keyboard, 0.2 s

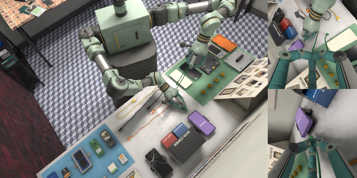R 170 1037 427, 65 49 -58, -27 86 43, 0, tips 0 -5 148, 5 4 148, -6 4 149. L 207 834 568, -28 87 -41, -52 22 83, 0, tips 0 6 133, 7 -4 134, -7 -4 134. Base. Camera 1873, -11 87 48, 99 12 0

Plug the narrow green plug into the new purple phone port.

R> d1 f1 s2 k2 q1 j1 z4 thumb 0 2 -1 index -2 -1 -2 middle 2 -1 -1 L> z2
